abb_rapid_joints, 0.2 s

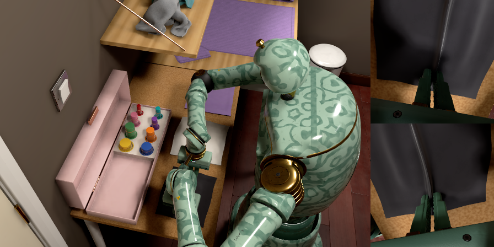R joints 87 -1 -86 103 110 -116 53, 380 94 17, 0 8 -100, 100 -4 0, 7. L joints 82 66 -79 136 110 -105 8, 388 246 16, 0 -6 -100, -100 6 -1, 6. Torso joints 191. Base. Camera 275 775 1113, 13 -63 -76, -98 -22 2
T_ROB_R: MoveAbsJ [87.0,-0.9,-85.6,103.2,110.3,-115.6,52.9], vmax, fine, tool0;
T_ROB_R: g_MoveTo 6.9;
T_ROB_L: MoveAbsJ [82.4,66.5,-78.7,136.2,110.3,-104.5,8.5], vmax, fine, tool0;
T_ROB_L: g_MoveTo 6.5;
Set_torso [190.7];
Set_base [0.0,0.0,0.0];

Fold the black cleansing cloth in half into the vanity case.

T_ROB_R: MoveAbsJ [89.8,-1.0,-84.9,103.9,113.4,-116.0,54.1], vmax, fine, tool0;
T_ROB_R: g_MoveTo 7.6;
T_ROB_L: MoveAbsJ [85.1,67.2,-77.8,137.2,114.3,-105.9,9.8], vmax, fine, tool0;
T_ROB_L: g_MoveTo 7.3;
Set_base [-0.2,0.0,0.0];
